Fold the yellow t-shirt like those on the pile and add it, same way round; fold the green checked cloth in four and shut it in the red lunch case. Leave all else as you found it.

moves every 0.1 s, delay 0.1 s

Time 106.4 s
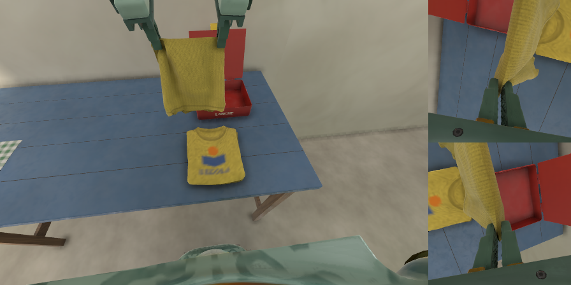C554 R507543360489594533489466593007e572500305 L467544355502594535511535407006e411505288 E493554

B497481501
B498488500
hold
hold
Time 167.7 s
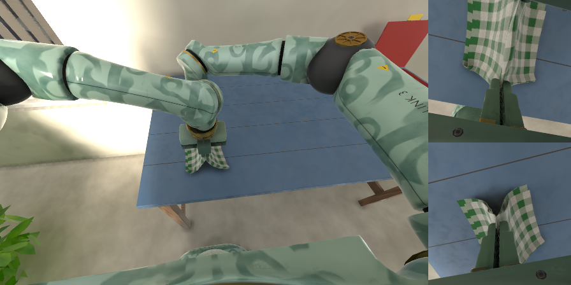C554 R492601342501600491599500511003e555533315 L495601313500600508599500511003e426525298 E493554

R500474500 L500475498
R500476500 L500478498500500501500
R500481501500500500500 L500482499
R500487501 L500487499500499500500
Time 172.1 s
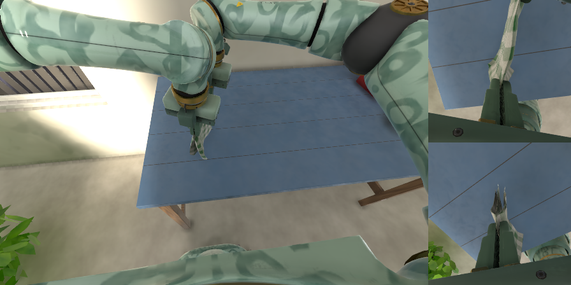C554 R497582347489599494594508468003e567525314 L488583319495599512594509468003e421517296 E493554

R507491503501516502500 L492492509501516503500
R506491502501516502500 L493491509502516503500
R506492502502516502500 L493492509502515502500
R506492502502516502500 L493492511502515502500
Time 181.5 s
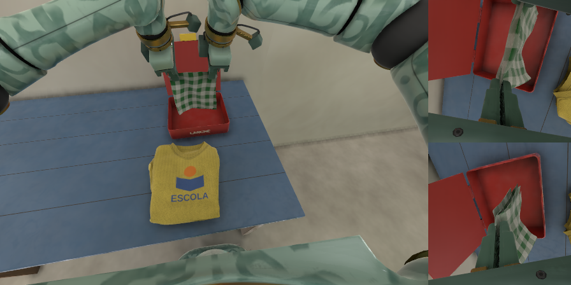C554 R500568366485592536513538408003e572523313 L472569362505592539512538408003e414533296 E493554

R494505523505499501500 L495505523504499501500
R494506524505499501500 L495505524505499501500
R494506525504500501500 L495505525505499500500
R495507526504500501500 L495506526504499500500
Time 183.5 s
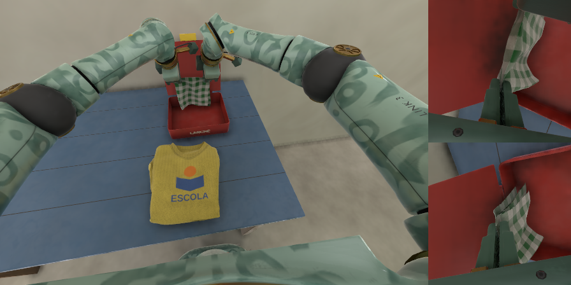C554 R495590393483586547514549414003e554539315 L467590388503586550513550414003e428546299 E493554

hold
hold
hold
hold
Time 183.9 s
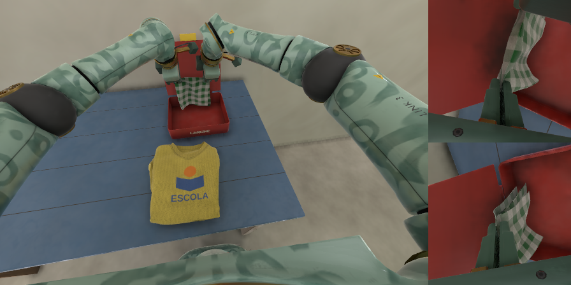C554 R495590393483587547514549414003e554539315 L467590388503586550513550414003e428546299 E493554

hold
hold
R500503501 L500503501
R500507502 L500507502
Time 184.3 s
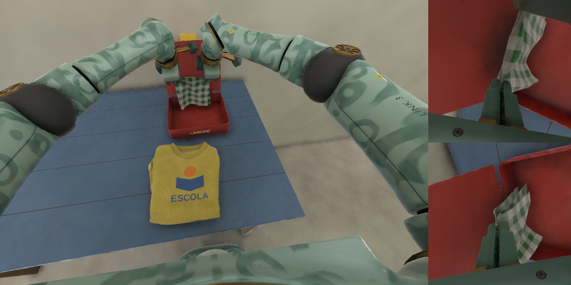C554 R495590393483587547514549414003e554540315 L467591389503586550513550414003e428546299 E493554

R500511502500501501500 L500511502
R500512502 L499512501
R500512499 L500512498
R501511494499500500500 L501511495499500500500
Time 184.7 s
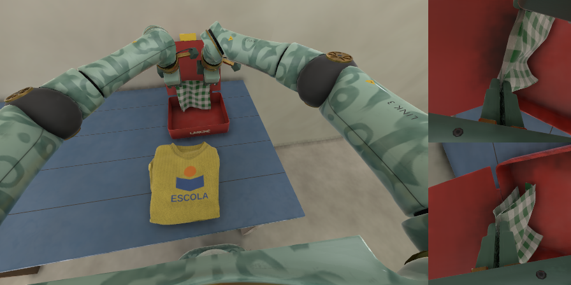C554 R495595393483586547512549414003e553543314 L467596389503586550513549414003e429549299 E493554

R502509487498500499500 L502509488498500500500
R503508482498500499500 L503508482497500500500
R504508481497500499500 L502508480496500499500
R503509482495500500500 L502510482495500499500
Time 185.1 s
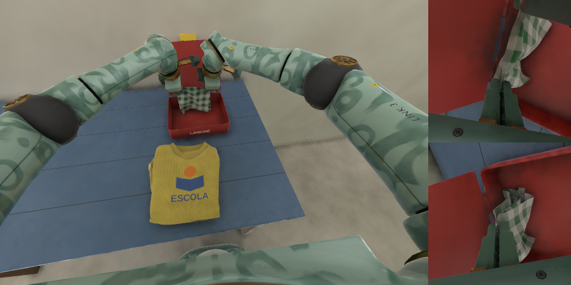C554 R496599387484588545513547413003e558544315 L468600383503588547513546412003e425551298 E493554

R502512484494500500500 L502512484495500499500
R503514485494500499500 L502514486494500499500
R503514486494500499500 L502514486494500499500
R502513486494500499500 L502513486494500499500e499502500
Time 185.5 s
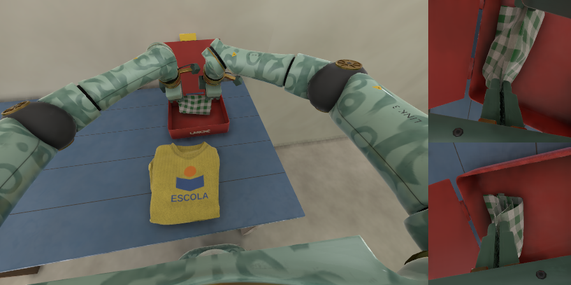C554 R497605381484592537513539409003e560546314 L469606377504592540514539409003e424554297 E493554

R502513486494500499500 L502514486494500499500
R502513486494500499500 L503513486493500499500
R502514486493500499500 L503514485493500499500
R502513485493500499500 L502513486493500499500
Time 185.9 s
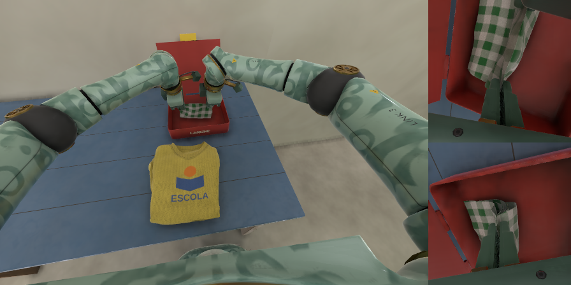C554 R497611375485595528514530406003e561548314 L470612371506595531515530406003e423556296 E493554

R502512486493500499500 L502512487493501499500
R502510488494500499500 L502510488494501499500
R502509491495500499500 L501509490495500500500
R501506493497500499500 L501506493
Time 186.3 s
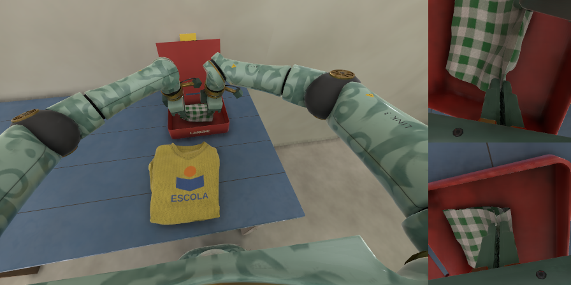C554 R498615371487597521514523404003e560550314 L470616367507597523514522404003e424557296 E493554

L501503496498500500500
R500500498
hold
hold
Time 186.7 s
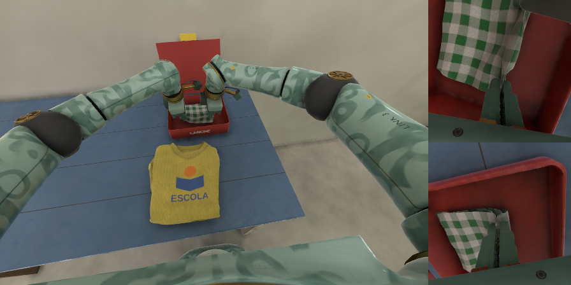C554 R498617370487597519514521403003e560550314 L470617365507598521515520403003e424558296 E493554

hold
hold
R501500499499500500500 L500500499
R501501496497500500500 L500501497499500500500
R500503494496500499500 L500503495497500499500
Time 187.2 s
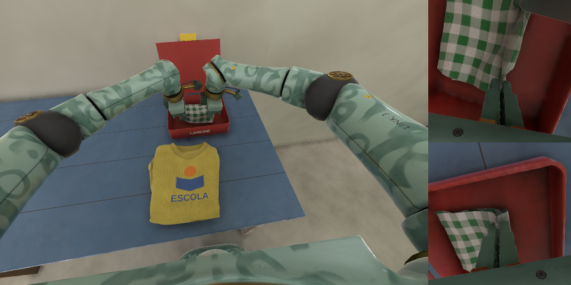C554 R499617369487598518514520403003e560550314 L470618365507598521515519403003e424558296 E493554

R500503494496500499500 L501503494496500499500
R501503494496500500500 L501503494496500499500
R502503494496500500500 L501503494497500499500
R502503494496500499500 L501503494497500500500
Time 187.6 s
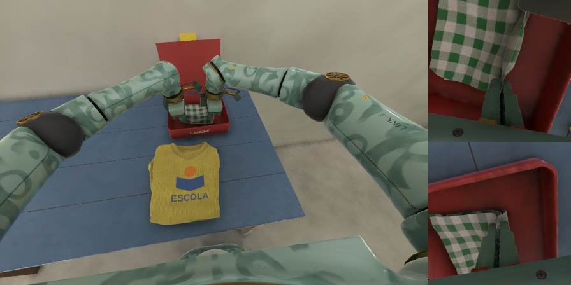C554 R499619367488599512514514402003e559551314 L471619363508598515515514402003e425559295 E493554

R501503494496499499500 L501503494496500500500
R501503494496499499500 L501504494496500499500
R501504494496500499500 L501504494496500499500
R500504494496500499500 L501504494496500499500
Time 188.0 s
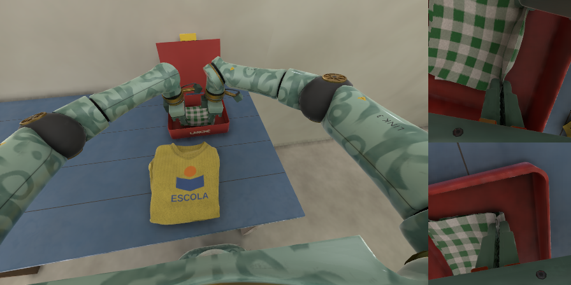C554 R499620365489599507515508402003e558551313 L471621361509599511515510402003e425559296 E493554

R500504494496500500500 L501503495496500500500
R501503495496500500500 L501503495496500500500
R502503495496500499500 L501503494496500499500
R501503495497500499500 L500503495497500499500
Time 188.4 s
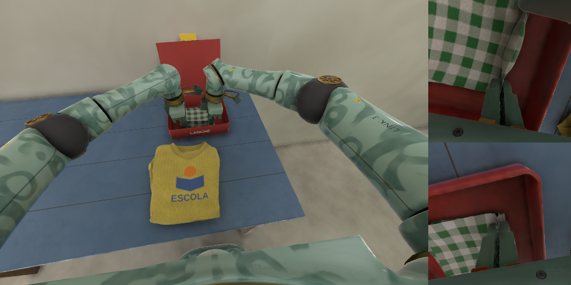C554 R499622363490599500515502401003e556552313 L471623359509599504515503401003e427560296 E493554

L500501498498500500500
R500500499499500500500
hold
hold
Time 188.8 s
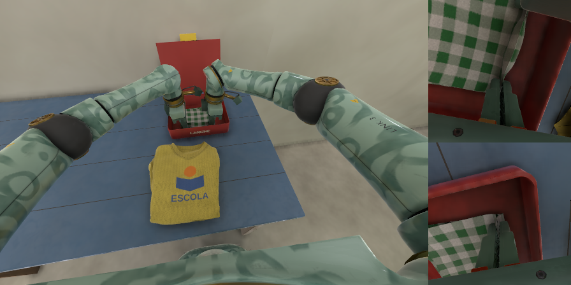C554 R500623362490599498515499401003e555553313 L471623358510599502515500401003e428560296 E493554

hold
R500499499500500500516 L500500499500500500516
hold
hold
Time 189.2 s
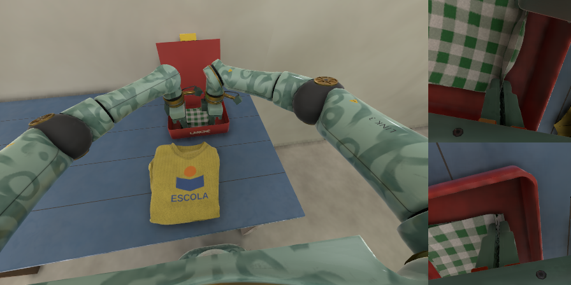C554 R499623362490599498515499401019e555553313 L471623358510600502515500401017e428560296 E493554

hold
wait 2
R500495500 L500494499
R500489500501500500500 L500488499
R500482500 L500482499
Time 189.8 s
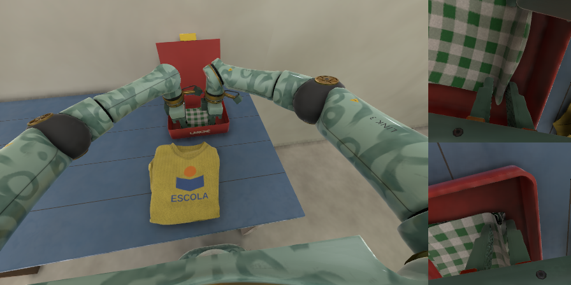C554 R499621362490599498515500401019e556551313 L471621358510600502515500401019e427559296 E493554

R500477500501500500500 L500478499
R500473501503500500500 L500473500502500500500
R501471501505500501500 L500470501505500501500
R500472501506500501500 L500472501506500501500
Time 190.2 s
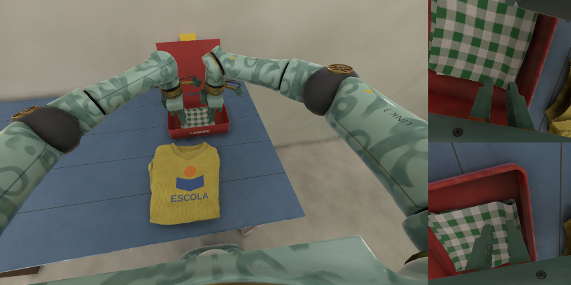C554 R499610362490599502515504401019e560545314 L472611358509599505515504401019e424554296 E493554

R500474501506500501500 L499475501506500501500
R500480501505500501500 L499481501505501501500
R500486501504500501500 L499486501504500501500
R500493500 L501492500502500500500
